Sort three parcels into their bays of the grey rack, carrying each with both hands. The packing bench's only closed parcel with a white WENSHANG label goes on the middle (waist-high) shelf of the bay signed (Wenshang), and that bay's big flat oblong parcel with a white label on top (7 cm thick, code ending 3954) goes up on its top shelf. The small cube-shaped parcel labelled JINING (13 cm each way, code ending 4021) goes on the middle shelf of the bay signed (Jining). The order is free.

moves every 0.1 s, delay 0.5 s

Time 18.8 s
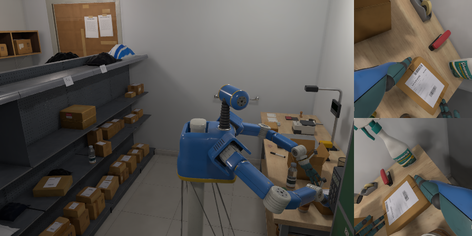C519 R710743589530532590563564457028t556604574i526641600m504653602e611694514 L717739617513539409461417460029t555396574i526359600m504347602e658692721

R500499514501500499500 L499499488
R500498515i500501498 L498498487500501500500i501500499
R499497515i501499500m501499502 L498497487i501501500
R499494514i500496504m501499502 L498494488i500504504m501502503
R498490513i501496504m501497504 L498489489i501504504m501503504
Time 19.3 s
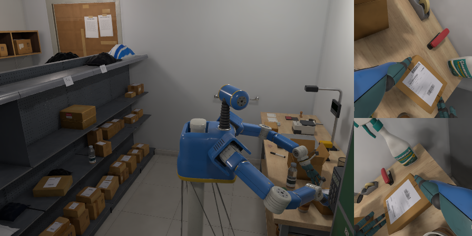C519 R711744592530532590563564456029t556604574i526642599m504653602e612696515 L718739614512539409461417460029t555396574i526358599m504347602e659692718

R497481513i501495504 L496481491i501505505m501505506
R496471512i502495505e506486498 L494471491i501506505m501506506e503489500
R494461512i502494505m502495507 L492462492i501506505m501506507e504483501
R492456510i502492508m502494508 L492456493i501506504m501507507
R492450510i502491509 L491450494i502505504m500506507
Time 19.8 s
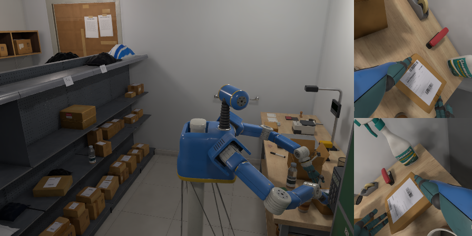C519 R712744594532533589562563454033t556604574i526647593m504657598e613698517 L718739611513542410461419456033t555396574i526353593m504343598e660692714

R491449510i502489511m501492510 L490448494i502506506m500507508
R491446510i502492509m501492509 L490446493i502507508m500510512
R491446510i501493509m501492509e502476497 L490446493i502508510m500511513
R491445510m501492509e503473498 L490445493m499512514
R490446511i501494508m501491509e504476500 L489445493i501509511m499513515
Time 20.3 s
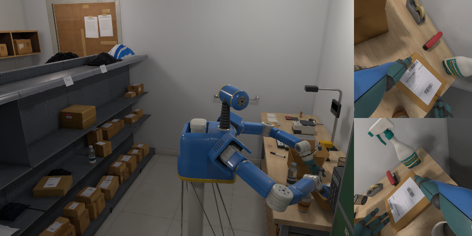C519 R711731595533533588562564453035t556604574i526648590m504659595e613691514 L717726610513542410462419456034t555396574i526353591m505342596e662684715

R488449513503496499500i501493508m501492507 L487449494i501509512
R485451515m501491508 L484451495i501510512m499514515e499481502
R478457519503497499500i501494507m501492507 L477457499495505499500i501510512m499514516e497482506
R470464523503498499500m501490509 L470463504495506499500m499513514
R462471528503498499500m501488511 L463471508495507500500i501510511m499513514
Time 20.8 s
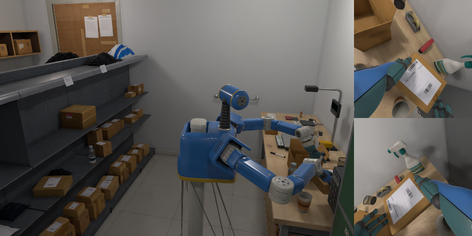C519 R708709595533534588561563453031t556604574i527645594m504655600e612678511 L715705610514543411462419456034t555396574i527352589m505342595e663673716

R457474531504499499500m501487513 L459473511495507500500i501509511m500514514
R455477532504499499500i501491511m501488513 L457477513495507499500m500515515
R455479532503499499500m501487513 L457478512495508499500i501510512
R460480530503498499500i500489512m501487514 L461480510495508500500i501513513m501515515
R465483527504498499500i500488514m501486515e505490504 L466482508495507500500i501512513m501516515
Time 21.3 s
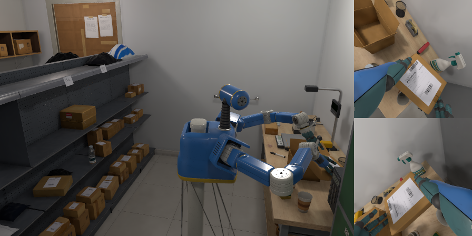C519 R700686598536534587560563451033t556604574i527647592m504656597e611667510 L707681613512543410461419456032t555396574i527354593m504344599e662662719

R474487522i500487514 L474487503495506500500
R482491518i500486515m502486515 L481491498i501512512m501516515
R491494514m502485515 L489494494i501511511
R496496512504495499500i500486515m502485515
Ri500485515m502484516 Li501512511m502516515
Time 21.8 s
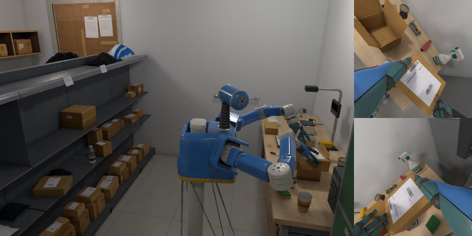C519 R680675608542534584556563446033t556604574i528647592m504656597e609661509 L688671622506543410458419459032t555396574i527354595m503345600e655657730

R497497511504494499500m502485516 L495497491
R497497511m502487514 L494497491i500513512
Ri500484515m502485515 Li500513513
B496501502
Ri499483516m502484515 B486502506
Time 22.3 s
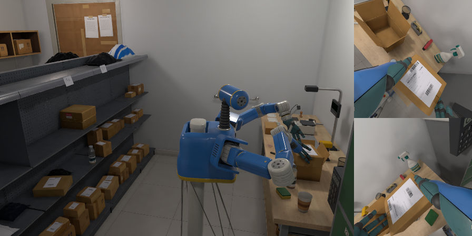C519 R673672611545534583555563445032t556604574i527646594m504655599e610657511 L681668626505544410457420459031t555396574i527355596m504346601e652655734

Li500514513m501517516 B471504512
B457506518
Li499514514 B447508522
B442509525
Ri500483515m503485514 Li499514514m501517516 B443508525
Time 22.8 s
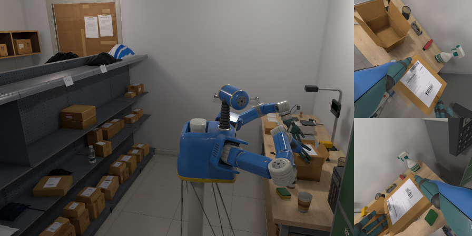C519 R673672611544535583554563444031t556604574i527644596m504654601e610657511 L681668626505544410457420458031t555396574i527356596m504346601e652655734

B447507523
Li500514513 B458506518
Lm502518516 B471504512
Ri499484514 B488501506
Li500515513 B497501507
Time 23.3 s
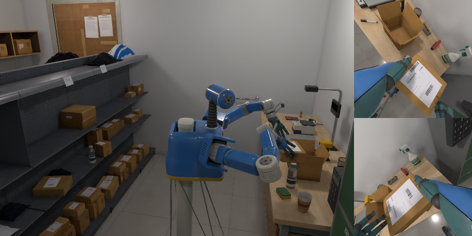C519 R652672625539535585558563448030t556604574i527644596m504653602e597657521 L659668641511544411460420455031t555396574i527356596m504346601e623655747

B498504517
B495507531
Li499515513 B493510543
B491512554
Li499514513 B488514564
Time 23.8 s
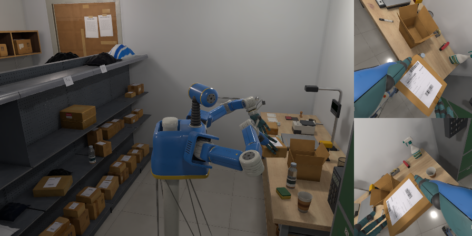C519 R633671637534535587561562451029t556604574i527643597m504653602e585657529 L639667654517544412462420453030t555396574i527356596m504347602e598655756

Rm503486513 B486515571
B486515575
B486515578
B486515577
B486515575
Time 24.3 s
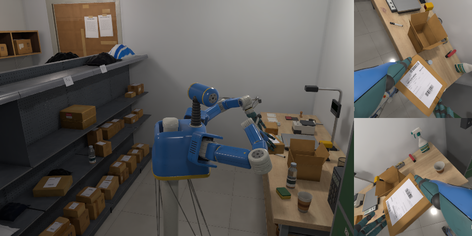C519 R633672653523535591566563459029t556604574i527643597m504653602e596657542 L637668671527545415469420448029t555396574i527357597m504347602e581655769

B487514568
Ri499484515 L501497487494505497500m502516515 B489513560
Li499514514 B491511550
B494508538
B496505525
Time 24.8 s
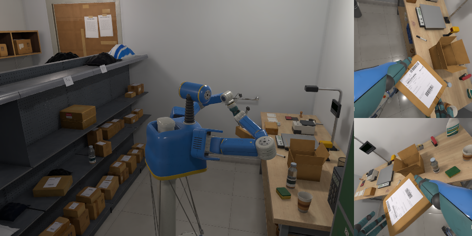C519 R619672694497535594575563478029t556604574i527643597m504653602e614657575 L618668712549544425484420442030t555396574i527357597m504347602e538655790

Rm503487513 B498502512
B499502508
Ri499484514 B500504515
Rm503487512 Lm502517515 B500507527
Rm503488512 Li499515514 B500510540
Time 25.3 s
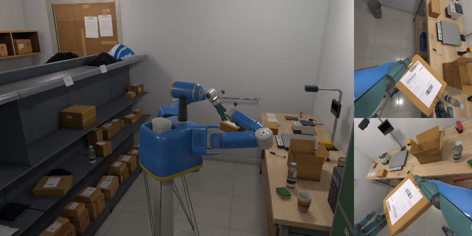C519 R600672720478535591578563494030t556604574i527644597m504653602e621657603 L596668738563544436496420440030t555396574i527356596m504346601e503655797

B500513551
Ri499483515m503487512 Li499515513 B500515560
Rm503487512 B499516568
Li499513512 B499518574
Rm503486513 Li499514512 B499519578
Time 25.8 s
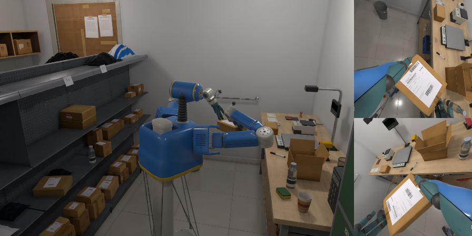C519 R598672724474535590578563498030t556604574i527644596m504654602e623657612 L593668741566545440499420440030t555396574i527356597m504346602e493655799

B499519579
B499518579
Ri499482516 Lm502516514 B499518577
B499517571
B499516565
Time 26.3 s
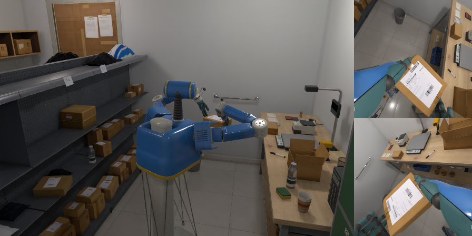C519 R574672754453535581576563516030t556604574i527644596m504654601e626657649 L565668770579544457513420441029t555396574i527357597m504347603e457655801

B499514556
B500511546
Lm502515514 B500508536
Li499514513 B500505524
B500503511
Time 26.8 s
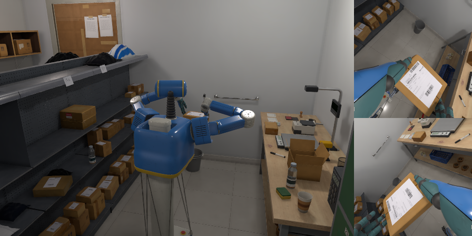C519 R538672780432535565568563537030t556604574i527644596m504653602e618657693 L525668792588544481529420448029t555396574i527357597m504347602e413655791

B501502507
Ri499482516 B502502514
B504505527
B506507539
Li500515514 B508510550
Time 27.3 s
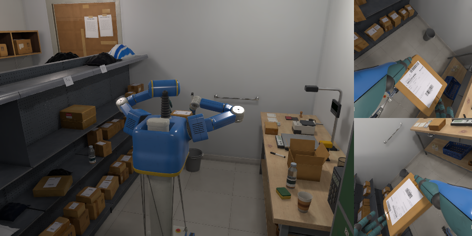C519 R514672789423535553562563547030t556604574i527644596m504653602e609657716 L500668799590544495537420453030t555396574i527357597m504347602e391655781

B509512560
Ri499481517 B511513568
B511513573
Lm502516515 B512514577
Li499515515 B512515578
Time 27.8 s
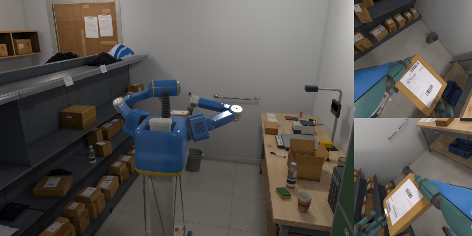C519 R507672793419534547557563552030t556604574i527644596m504653602e604657728 L492668802589545502541420456030t555396574i527356596m504346602e381655776

B512515579
B511515578
Li499514514m502517516 B510514572
B510512566
Li499515514 B509510558
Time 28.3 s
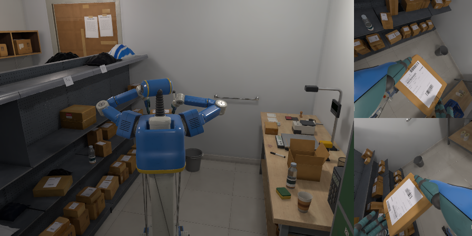C519 R469672804410535525543563565030t556604574i527643597m504653602e581657765 L452668809586544524550420467030t555396574i527356596m504346601e354655756

Ri498482516 B508509548
B506507536
Li499514513m502518516 B504504524
Ri499482515 Li499515513 B501502512
Rm503487512 B501501508
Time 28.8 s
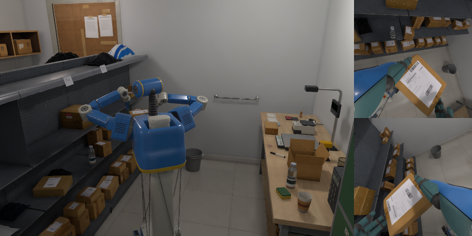C519 R429672804406535500524563574029t556604574i527643597m504653602e547657796 L411668804577544547557420482031t555396574i527355596m504346601e331655727

Li499516514 B504501515
Rm503488512 B508501529
B510502542
B513503553
B516504563
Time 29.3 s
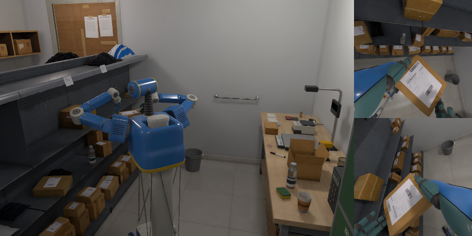C519 R411672801407535489515563576029t556604574i527643597m504653602e530657807 L393668799571544555559420489030t555396574i527356597m504346602e323655712

Lm502516514 B517504570
Li499515513 B518504576
B519504577
B519504576
Ri499482516 B517504573
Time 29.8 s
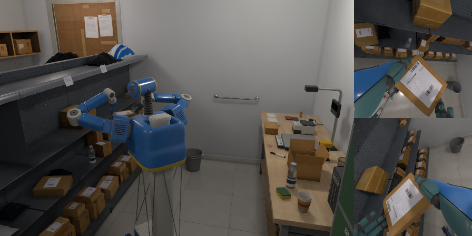C519 R397672798409535478505563577030t556604574i527643597m504653602e513657819 L380668794563545563560420496029t555396574i527357597m504347602e319655700

Li499515514 B516504567
B514503559
B512502549
Li499514513 B509502537
Rm503488512 B506501523
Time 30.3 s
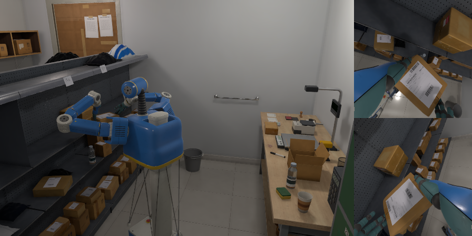C519 R363672785418535454485563576030t556604574i527643597m504653602e469657836 L347668776544544578559420512029t555396574i527357597m504347602e315655669

B503500512
Lm502515514 B505499513
Rm503488511 B512497527
B520495544
B525494556
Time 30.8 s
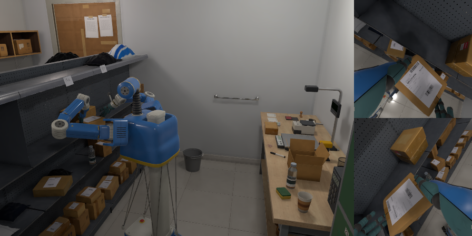C519 R341672769429535439470563571030t556604574i527644596m504654602e435657841 L327668757527544586555420524030t555396574i527357597m504347602e317655646

B527495560
Ri499481517 B525495555
Rm503488512 B519496541
B510498523
hold
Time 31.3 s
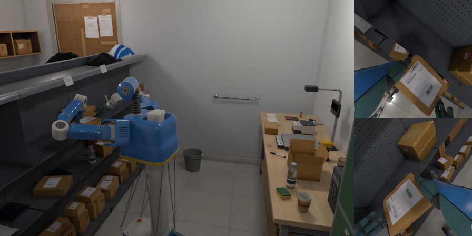C519 R333672763435535433463563568030t556604574i527644596m504654602e419657843 L321667750519544588553420529030t555396574i527357597m504347602e319655639

hold
hold
hold
hold
Lm503515514
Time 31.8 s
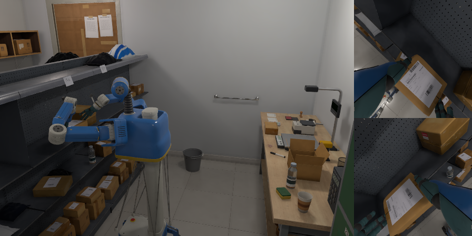C519 R313673751447535423452563561030t556604574i527644597m504654602e386657844 L303668736505544590547420537030t555396574i527356597m504347602e323655626

Ri499480516
hold
Rm503487511
Li500515514
R500499499500499500500i499480516 L501499501501501500500
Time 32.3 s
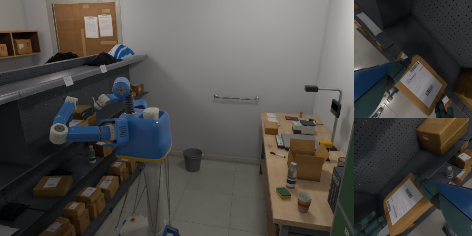C519 R314672751447535423452563561030t556604574i527644597m504653602e387657844 L304668736504544590547420537030t555396574i527356597m504347602e323655626

R495500494498497501500i499482516m503487512 L498501506504503499500
R488503487494493503500m502490509 L495504514508506499500
R478509487493491503500i500487511m501492507 L486509518509507499500i499512510m502512510
R468514491i500485513m501490509 L475514518i499512511m501513511
R459520494i500485513m501490510 L465520519
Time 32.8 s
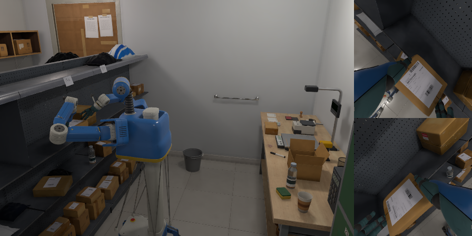C519 R314672751447535423452563561029t556604574i527642597m504652603e387657844 L304668736504544590547420537030t555396574i527356596m505346602e323655626

R454523496 L460523520507504499500m501514513
R453524496m501490510e481524490 L458523520i499514513
R454523496m501491510e481521489 L459523520
R454523496 L459523520
R455522496 L461523520
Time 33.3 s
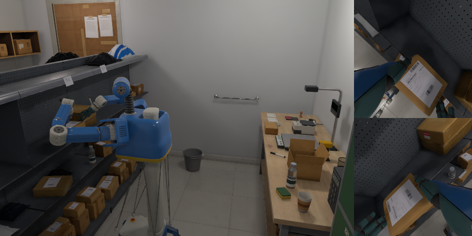C519 R306676753446535423452563562028t556604574i526642598m505652603e384661843 L296672737505544589547420537030t555396574i527356597m505347602e321658628

R456521496i501484514m500490510 L462521520
R460519495 L466520519
R467516494 L473517518
R475513492m500491509e485511486 L481514517
R484511490m500492508 L489510516
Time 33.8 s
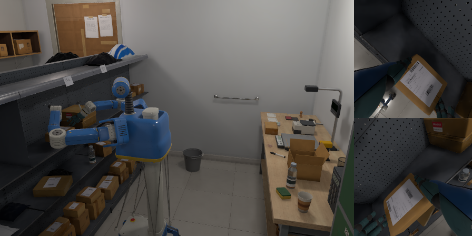C519 R282690757447535423452563561030t556604574i526644597m505654602e375670839 L272686742506544590547419536030t555396574i526356597m504347602e317667636

R491508489i502485513 L497508515m502513513
R497507487 L503507513
R500506486 L506506512
R502504485 L507503512
R501504485 L507503512m501512511
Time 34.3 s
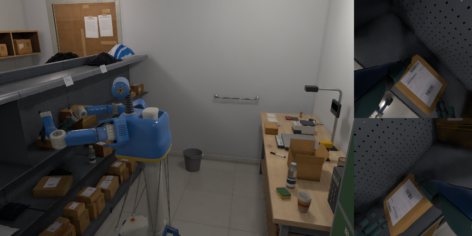C519 R262701762447535422452563561029t556604574i526643597m505653603e367677832 L252697746506544590547419536029t555396574i526357597m504347602e313673648

Rm497492508 L506503512
Ri498486513m496492508 Li498512511
hold
R500501485495494500500i497486513m495492507 Lm499510510
Li497511510m499510509
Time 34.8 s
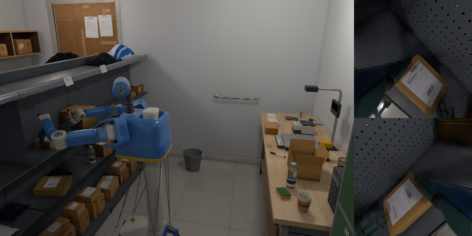C519 R259705762447534423451562561029t556604574i529643597m507653602e366679831 L250701747505544590548420536029t555396574i528357598m506348603e313675650

Ri497486513m495492507 Lm499509509
R501501487i497486513m495491509 L506501511i497510509m499509508
R502501488m495490509 L505501509i497510509m499508508
R502500492i497486513 L504500505m498508508e500503500
R503499495m496490509 L504499501i497510509e500503498
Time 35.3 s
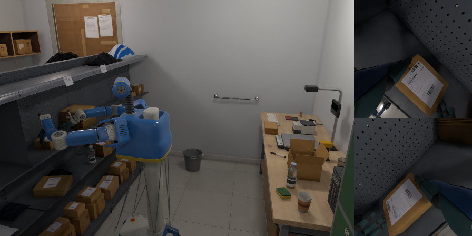C519 R259706762446535423451561562029t556604574i528643597m506653602e365680831 L250702747505544590548420537028t555396574i528358598m506348604e313675650

R504498500 L503498497i497510509m499507507
R505497504i499490509m498493507 L501497493
R509496506i499490509m499495505 L503496489m500506505
R514494507m500498503 L508494486i499505505m500505504
R523492504i500495504m501502499 L518492484i499504503
